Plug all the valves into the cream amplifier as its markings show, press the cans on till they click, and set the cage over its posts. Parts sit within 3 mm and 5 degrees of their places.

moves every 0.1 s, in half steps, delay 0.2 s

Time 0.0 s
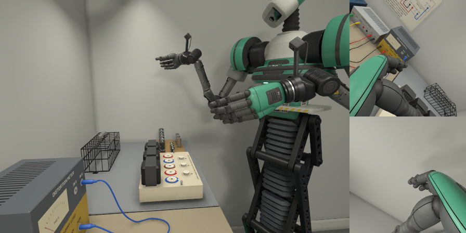C511 R477471526401509511511501599096t515488623i521606624m504606625r487607622l472604602e561536528 L535516381431523569566481572096t515512623i521394624m504394625r487393622l472396602e660535385

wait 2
Ri501500500r500489501l500498501
Ri502500500m501500500r500458494l502476507
Rm502500500r502437467l506446496
Rm502500500r503452448l507440467
Ri501500500l504464455
Rl501491466
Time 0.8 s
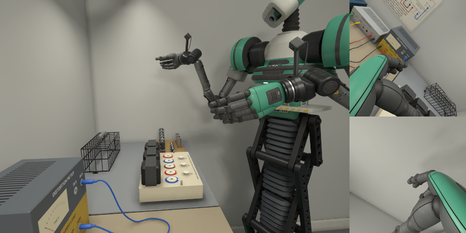C511 R477471526401509511511501599096t515488623i523605624m505606625r489548600l476560604e561536528 L535516381431523569566481572096t515512623i521394624m504394625r487393622l472396602e660535385

Rl500501486
Ri500498501r500500495l501501494
R497502497501498498500t500506501i500491501m500494500 L507504499496498498500
R496506490505496493500t500511501i500486501m500488500 L517510494493496497500
R489514478510492487500t500512501i500488500m500488500 L537524489486494492500
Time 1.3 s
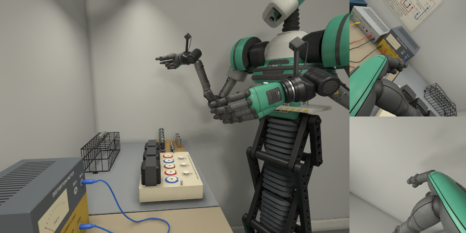C511 R477471526401509511511501599096t515488623i524604625m506606625r490540568l479539560e561536528 L535516381431523569566481573096t515512623i521394624m504394625r487393622l472396602e660535385

R483522467516488481500t500512500i500490500m500488500 L558538485477490487500
R479528457521484476500t500512500i500489500m500488500 L573550480470486484500
R479532455521482474500t500513500i500489500m500488500 L580552478468484483500
R480534453522480472500t500512500i500490500m500488500e492494510 L580554478466484482500
R482534454522480472500t500507500i500497500m500497500e491492511 L580556478467484480500
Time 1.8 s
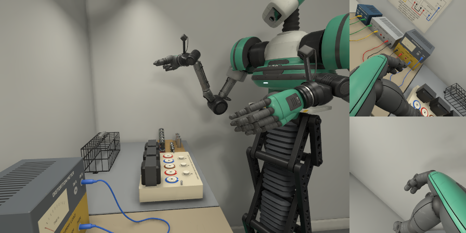C511 R473478517403525503499486599058t515510624i524581626m506584625r490540566l479539559e560535528 L550526376429544555556490582096t515512623i521394624m504394625r487393622l472396602e676532389

R482536454524480473500t502526495i499488498m500488497r500500498l500501498e490492509 L580558478467484480500
R486536455523480475500t500501500i500498500m500497500r500501500l500500501e493494508 L580556478466484482500
R488538456523480475500t500507499i500495499m500494499r500501500l500500501 L580558478466484482500
R490536455525480476500t499490501i501504500m500503501r500500501 L580558478466484482500
R492536456525478476500t500494501m500502501 L578558478467484480500
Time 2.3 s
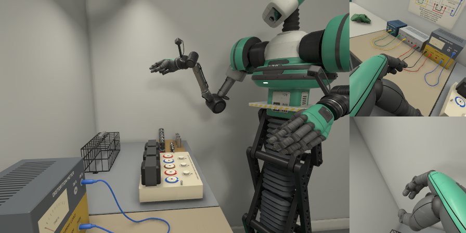C511 R469488505412547495478469592033t515524624i523572625m506573625r490541566l479539559e558534530 L570541369432567528544507589096t515512623i521394624m504394625r487393622l472396602e694527403

R493538458525478476500 L575556479469484481500
R495540459525478476500 L561546482474488485500
R497540460527480476500 L543532489480492490500
R499540461526480478500e488490508 L524518495490494494500
R501538461526478478500 L510508497
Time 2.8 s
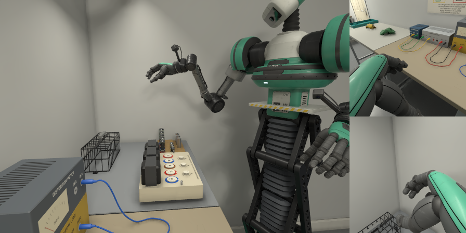C511 R468497495424565492456458579041t515518624i524575625m506575626r490540566l479539560e556533531 L586554364440580504537523590096t515512623i521394624m504394625r487393622l472396602e702523418

R502538464524478477500
R502540464526478478500
R503542465526478478500
R507540466526476478500
R508540469525476480500
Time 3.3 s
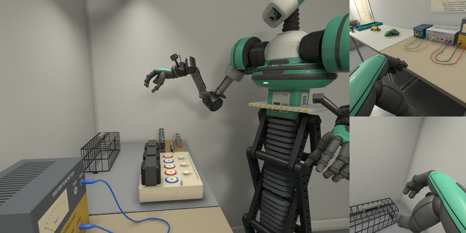C511 R468508486439579497435452559042t515518624i524575625m506575626r490540566l479539560e554531532 L589555363441581500535525590096t515512623i521394624m504394625r487393622l472396602e702523423

R509540471525478480500
R509540471527478481500
R511540474527476481500e489490506
R512542475525476480500e490490509
R513542477525476480500
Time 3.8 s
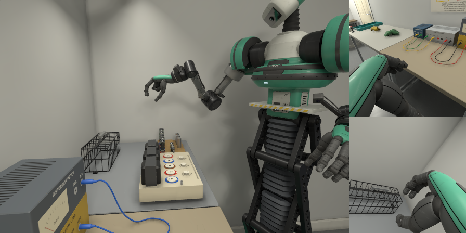C511 R471520478456589508416456530042t515518624i524575625m506575626r490540566l479539560e551529533 L589555363441581501535525590096t515512623i521394624m504394625r487393622l472396602e702523423

R513540477525476482500
R515538478526474483500
R516540481526474483500
R516540483526476483500
R516540483525476482500
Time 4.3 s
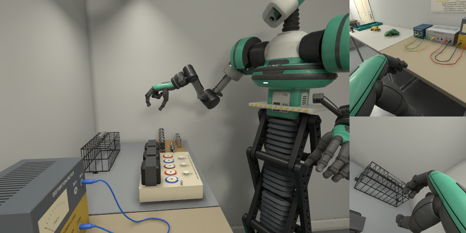C511 R475531473468592521406467502042t515518624i524575625m506575626r490540566l479539560e549527534 L589555363441581501535525590096t515512623i521394624m504394625r487393622l472396602e702523423

R517538485525474482500
R518538488525474482500
R520538489525474482500
R520538489524474484500 L500500500
R517536490524474484500
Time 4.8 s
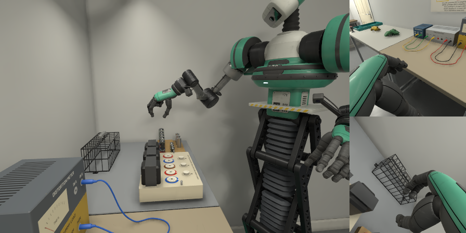C511 R480541470477590536404485475042t515518624i524575625m506575626r490540566l479539560e548526534 L588555363441581501535525590096t515512623i521394624m504394625r487393622l472396602e702523423

R514528493520480487500
R510518496513486490500
R507510499507492494500
hold
R500500500
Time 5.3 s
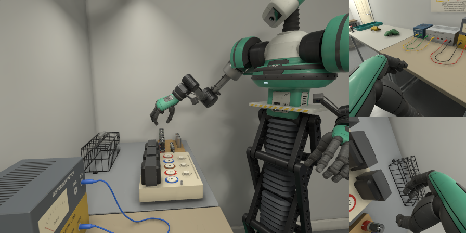C511 R483547469480587546409500459042t515518624i524575625m506575626r490540566l479539560e547526533 L588555363441581501535525590096t515512623i521394624m504394625r487393622l472396602e702523423

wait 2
B501501499
B504504491
B509510476
B515517459
B522523445
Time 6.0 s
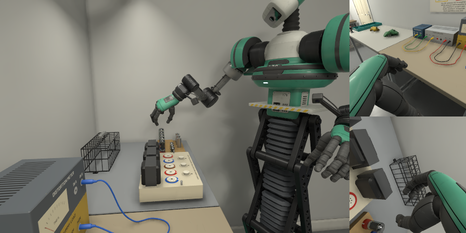C511 R483547471481587546408500462042t515518624i524575625m506575626r490540566l479539560e548526533 L585555363441581502538525589096t515512623i521394624m504394625r487393622l472396602e700523418

B527527434
B530529427
B531530424
B530529426
B527527431
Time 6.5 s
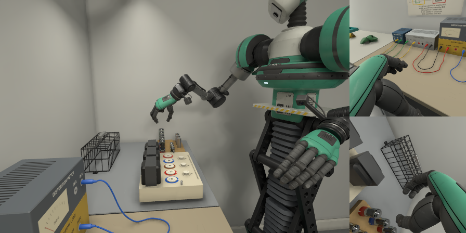C511 R482547484492587549401500484042t515518624i524575625m506575626r490540566l479539560e560526530 L557555354443581516557525578096t515512623i521394624m504394625r487393622l472396602e682523384

B523524440
B519519453
B513513468
B506506485
hold
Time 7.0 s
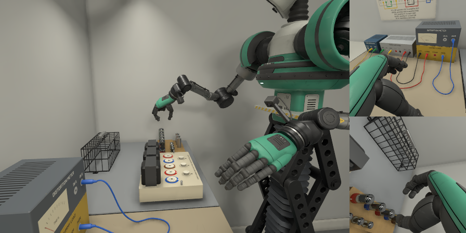C511 R484547495502587550400500503042t515518624i524575625m506575626r490540566l479539560e569526526 L532556354447581526571525566096t515512623i521394624m504394625r487393622l472396602e661523359

hold
hold
hold
hold
hold
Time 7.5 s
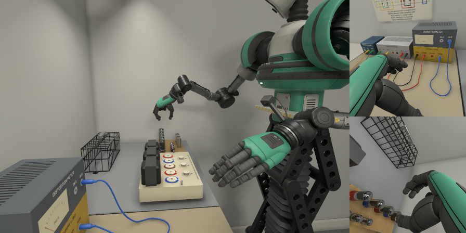C511 R485547497502587550400500503042t515518624i524575625m506575626r490540566l479539560e570526526 L532555355447581526571525565096t515512623i521394624m504394625r487393622l472396602e660523358

hold
hold
hold
hold
R500490500t500495500i500505501m500505500
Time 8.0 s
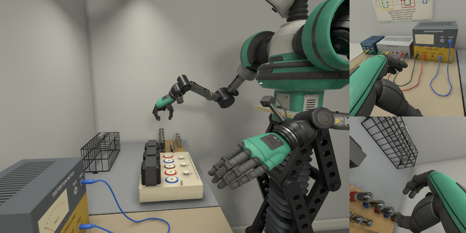C511 R484547496502587550400500503042t515518624i524575625m506575626r490540566l479539560e569526526 L532555355447581526571525566096t515512623i521394624m504394625r487393622l472396602e660523358

R498486499t500493500i500507501m500507500
R496510498500494500500
R494544500500488500500
R494572500500484500500
R492580499499482502500
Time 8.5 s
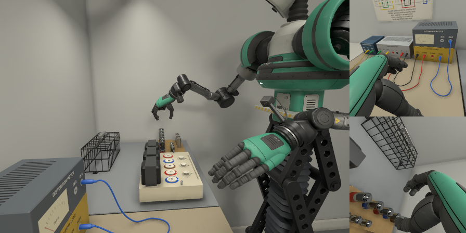C511 R483550496500587550400500500055t515512625i524581626m506582626r490540566l479539560e571526527 L532555355447581526571525566096t515512623i521394624m504394625r487393622l472396602e660523358

R494584498499482502500
R496578500499484502500
R498556499500490500500
R500532500
hold
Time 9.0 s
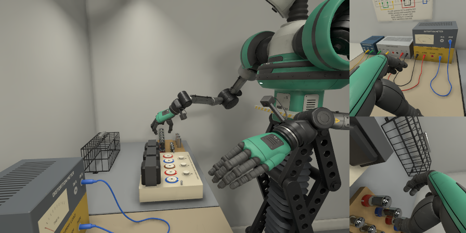C511 R482569496493586550401500486055t515512625i524582626m506582626r490540566l479539560e576527528 L532555355447581526571525566096t515512623i521394624m504394625r487393622l472396602e660523358

R500504500
hold
hold
R500498500
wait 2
R498498499
hold
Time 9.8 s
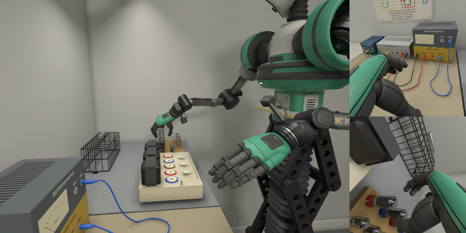C511 R481570496493587550401500486055t515512625i524582626m506582626r490540566l479539560e576528528 L532555355447581526571525566096t515512623i521394624m504394625r487393622l472396602e660523358

R500498500
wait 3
R497516501t500507500i500495500m500495500
R497532503
R497542501t500506500i500495500m500495500
R500542500t500504500i500494500m500494500
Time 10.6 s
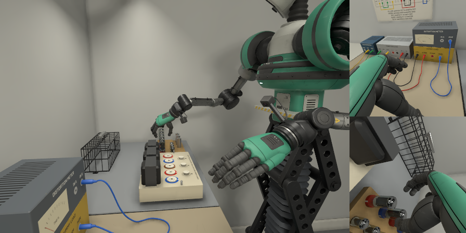C511 R481572496493586550401500486049t515515625i524579626m506579626r490540566l479539560e576528527 L532555355447581526571525566096t515512623i521394624m504394625r487393622l472396602e660523358

R500538500t500504500i500494500m500495500
R500528500t500504500i500493500m500494500
R500514500t500504500i500493500m500494500
Rt500504500i500493500m500494500
Rt500505500i500493500m500494500
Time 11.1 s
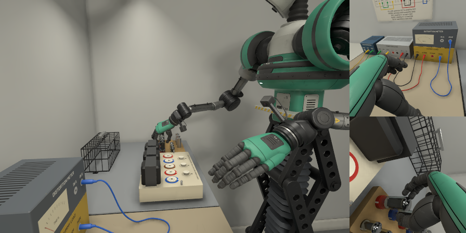C511 R481581496493586550401500486033t515522625i524569626m506571626r490540566l479539560e577530525 L532555355447581526571525566096t515512623i521394624m504394625r487393622l472396602e660523358

Rt500505500i500493500m500494500
Rt499500500i499498499m500494500
Rm500494500
Rt500506499i499494499m500499499
Rt501513497i499492498m500498498r500500498l500500499
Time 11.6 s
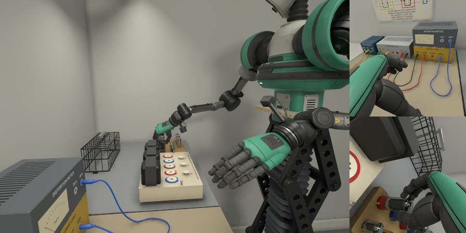C511 R481581496493587550401500486024t515523625i524564626m506562626r490540566l479539560e577530525 L532555355447581526571525566096t515512623i521394624m504394625r487393622l472396602e660523358

Rt501517496i499491498m500497498r500500497l500500497
Rm500495498r500500497l501500497
R500490500t501514497i499490497r500500497
R500478500r500500497l501501498
R501456498500496500500r500500497l500500498
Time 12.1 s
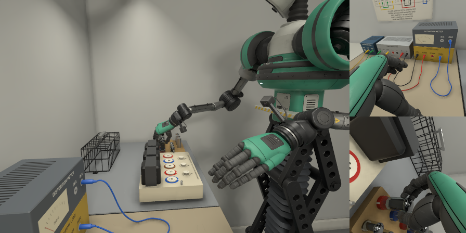C511 R481581496493587550401500486022t515526625i524563626m506561625r490540564l479539557e577530525 L532555355447581526571525566096t515512623i521394624m504394625r487393622l472396602e660523358

R503436493500492500500e493480523
R507414477498482499500t502515496i498490497r500500497l500500498
R509404456498472499500t502517496i498489497m500494498l500501498
R514410432496466498500t503518495i497488496m500493497r500501497l500501498
R519422417499466497500t503518495l500501498
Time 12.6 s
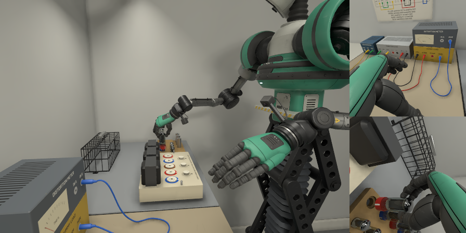C511 R481569494490587549402500480021t514526625i525563626m506561625r491540560l479539554e576526529 L532555355447581526571525566096t515512623i521394624m504394625r487393622l472396602e660522358

R522436403497466497500r499501499
R523446395496466498500r499501499l500501499
R525458391496466498500
R525468389498466499500t502516496i498489497m499495498r500502499
R525478389498466499500t502513497i499490497m499496498
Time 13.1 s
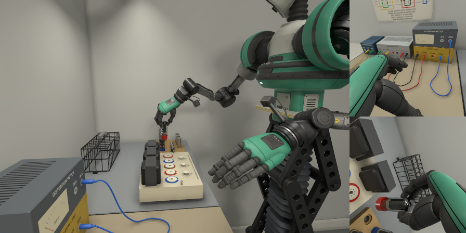C511 R486549470476588541414500450021t515526624i524563626m507561625r490541557l478541551e569525526 L532555355447581526571525566096t515512623i521394624m504394625r487393622l472396602e660522358

R524488387496466498500
R524500387496466498500t502514497
R524512387496466498500
R523534395496466498500t502515496i497489497
R522554409496466498500t503517496m500495498
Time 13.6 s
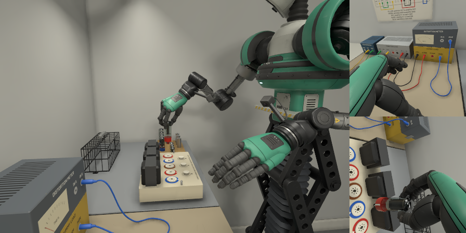C511 R491546444467589533430501428021t515526625i525563626m506561625r490543556l478542551e563528515 L532555355447581526571525566096t515512623i521394624m504394625r487393622l472396602e660522358

R515572441496472498500t503518495i497488496m500494498
R508574471498478499500i498487496
R503556493498488499500
R500530500
R499512502t502515496i497488496m500496498
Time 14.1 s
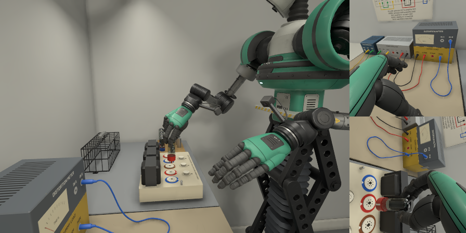C511 R495559424462590522451500413021t515526624i525563626m506560625r490543556l478542551e563531508 L532555354447581526571525566096t515512623i521394624m504394625r487393622l472396602e660522358

R500504500t502513497i497490497m500497499
hold
hold
hold
R499500502
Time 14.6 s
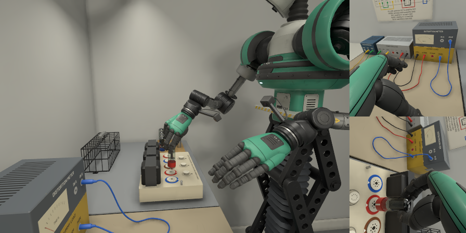C511 R495564424461590521453500412021t515526625i524563626m506561625r490543556l478542551e564531509 L532555355447581526571525566096t515512623i521394624m504394625r487393622l472396602e660522358

R497504501500498500500
R495506502
R493508501501496498500
R493506501
R496506500
hold
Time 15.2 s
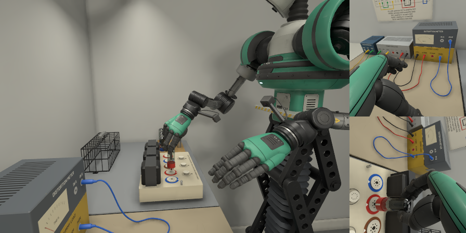C511 R494565425462590520454501411021t515526625i524563626m506561625r490543556l478542551e564531509 L532555355447581526571525566096t515512623i521394624m504394625r487393622l472396602e660522358

R500506500
R500506500
R502508501
R502508501
R500508500
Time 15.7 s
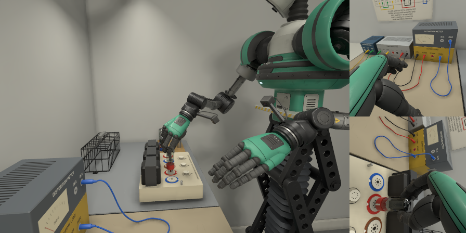C511 R493567425462590520454500411021t515526625i524563626m506561625r490543556l478542551e564531509 L532555355447581526571525566096t515512623i521394624m504394625r487393622l472396602e660522358

R500504500
hold
hold
R500506500t501507499i499495499m500498499
R500512500t501500500i500499500m500499500
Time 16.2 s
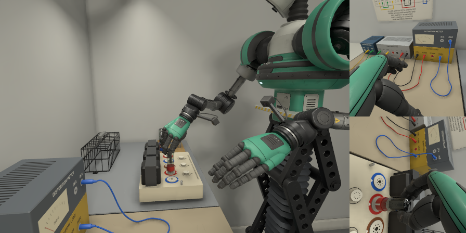C511 R493568425462590520454501411021t515526625i524563626m506561625r490543556l478542551e564531509 L532555355447581526571525566096t515512623i521394624m504394625r487393622l472396602e660522358

R502510501t500499500i500501500m500501500
Rt500499500i500502500m500502500
R500500500t500498500i500502500m500503500
Rt500498500i500503500m500503500
Rt500493500i499509499m500510500r500499504l500500502
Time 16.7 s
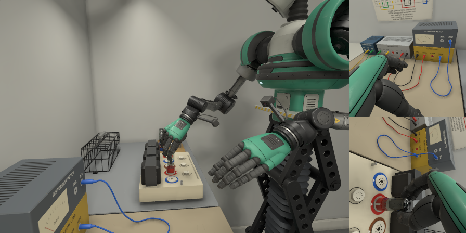C511 R494570425462590520454500411026t516524625i524566627m506563625r490543556l478542551e565531509 L532555355447581526571525566096t515512623i521394624m504394625r487393622l472396602e660522358

R500496500i499509499m500511500l500499503
R501480503t500497500r500497504l501497504
R502462505t500501500i500502500r500499505l501498505
R503452510r500499505l500500503
R504456517i500499500r500500504l500500503
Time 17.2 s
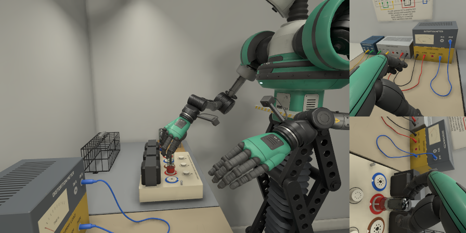C511 R494566425462590520454500411042t516518625i523575626m506575626r490540562l479539556e564531509 L532555355447581526571525566096t515512623i521394624m504394625r487393622l472396602e660522358

R507472531
R510488539
R510504530r500500501l500500501
R504510512
R502518501
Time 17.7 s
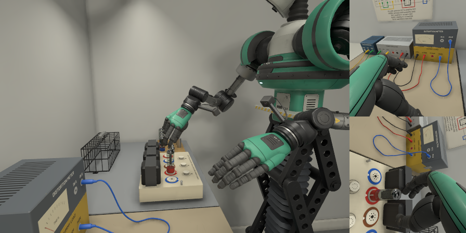C511 R496560432462590520455500411041t516519625i523575626m506575626r490540566l478539559e566529516 L532555355447581526571525566096t515512623i521394624m504394625r487393622l472396602e660522358

R501522498
R503526499
R501532503
R502532505i502503500
R501530507504500495500
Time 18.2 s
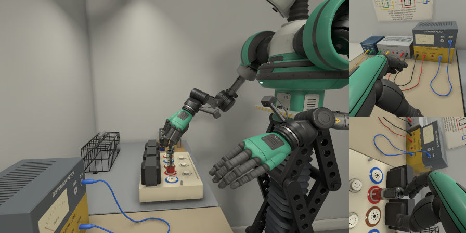C511 R496562431460590518455498411039t516519625i522572625m506575626r490540566l478539559e567530516 L532555355447581526571525566096t515512623i521394624m504394625r487393622l472396602e660522358

R500528504i503505501
hold
Ri504505502
R502520505t499497500i505510502m500503500
R502510505i505511502
R501494513506502496500i506511502
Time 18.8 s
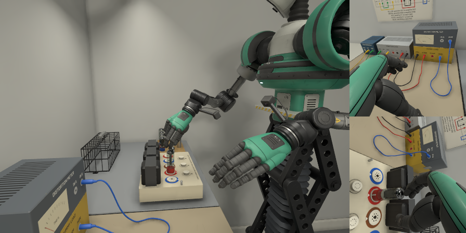C511 R496563431460590517455497411039t516519625i522572624m506575626r490540566l478539559e567530516 L532555355447581526571525566096t515512623i521394624m504394625r487393622l472396602e660522358

R500476528506506496500i505510502e491486518
R497472555504512500500
R497482583504520502500i498498500
R497504602504524502500i497494499
R497512609504524502500i497494499
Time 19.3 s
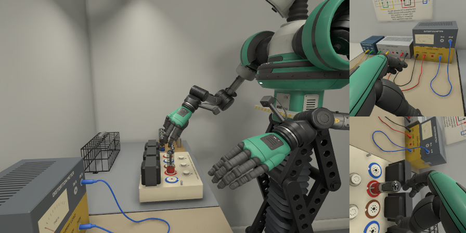C511 R496558439462590522450500414050t515516625i527584627m506578626r490540566l478539559e568527523 L532555354447581527571525566096t515512623i521394624m504394625r487393622l472396602e660523358

R497518609503524503500
R496522606503524503500
R495528604504526502500
R495530604504526502500
R497536602503524503500
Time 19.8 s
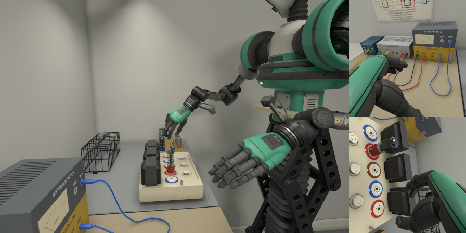C511 R495562467466589532432500426047t515516625i524578626m506578626r490540566l478539559e579520538 L532555355447581526571525566096t515512623i521394624m504394625r487393622l472396602e660522358

R498542601503524503500
R497552592503524503500
R497562576504524502500
R498562553504518502500
R499546523502510501500
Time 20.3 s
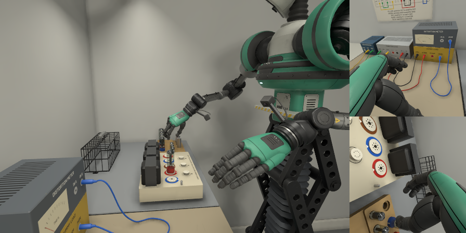C511 R495573492472587540418500442047t515516625i524578626m506578626r490540566l478539559e588515545 L532555355447581526571525566096t515512623i521394624m504394625r487393622l472396602e660522358

R500524506
R501510498
hold
hold
hold
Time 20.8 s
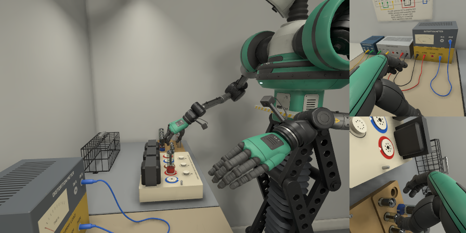C511 R495581497474587543415500448047t515516625i524578626m506578626r490540566l478539559e590518543 L532555355447581526571525566096t515512623i521394624m504394625r487393622l472396602e660522358

R500512500t500505500i500495500m500495500
R500526500
R500536500t500505500i500494500m500494500
R501536498t500505500i500494500m500494500e498514488
R501532498t500505500i500494500m500494500e499510491
R500524500t500506500i500494500m500494500
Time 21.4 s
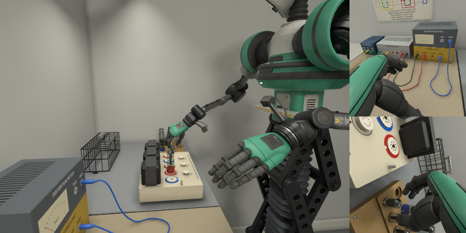C511 R495585497474587543415500448037t515521625i524572626m506573626r490540566l478539559e590520542 L532555355447581526571525566096t515512623i521394624m504394625r487393622l472396602e660522358

R500512500t500506500i500494500m500494500
Rt500506500i500494500m500494500
Rt500506500i500494500m500494500
Rt500506500i500498500m500494500
Rt500501499m500494499
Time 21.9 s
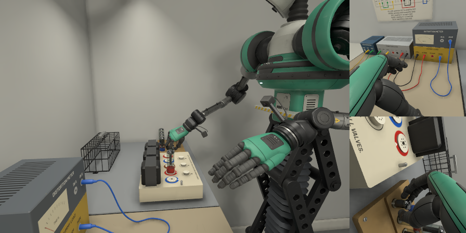C511 R495591497474587543415500448018t515530625i524563626m506562626r490540566l478539559e590521540 L532555355447581526571525566096t515512623i521394624m504394625r487393622l472396602e660523358

Rt501508497i499495498m500498498r500500499
Rt501513496i499492498m500496497r500500497l501500498
Rt501514496
Rt501512497r500500497l501501497
R500498500r500500497
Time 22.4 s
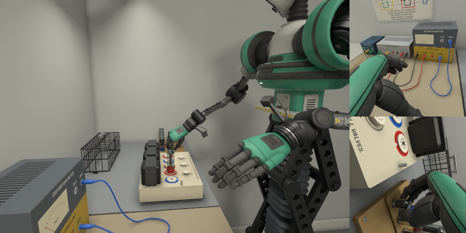C511 R495591497474587543415500448014t515531625i524562626m506559625r490540565l478539559e590521540 L532555355447581526571525566096t515512623i521394624m504394625r487393622l472396602e660523358

R500492500i498492497r500500497l501500498
R500480500r500500497l500500498
R502456496500496500500
R504436484498492499500r500501497l500500498
R511426457498482499500
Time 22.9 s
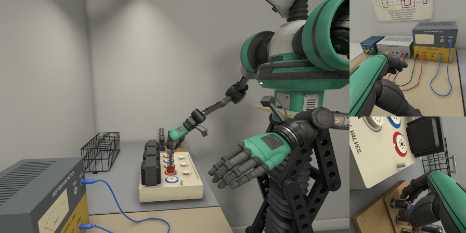C511 R495588497474586543415500448014t515532625i524561626m506559625r490540560l479540555e590520542 L532555355447581526571525566096t515512623i521394624m504394625r487393622l472396602e660523358

R517428431499476497500t501513496l500501498
R521438411497472497500r499501498
R522448403497472497500t502514496i498491497m500495498
R524460398497470497500r500501499l500501499
R524468393497470497500t502514496r500502499
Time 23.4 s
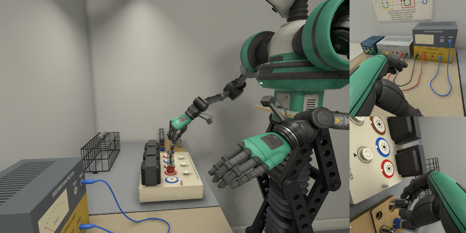C511 R498571481468588536426500433013t514532624i524562626m506559625r490541557l478541552e586517543 L532555355447581526571525566096t515512623i521394624m504394625r487393622l472396602e660523358

R524476393496470498500
R526482392496472498500t502515496i499490497m500494498
R526496394497472497500
R524512398497472497500
R517534425498476499500m499494497
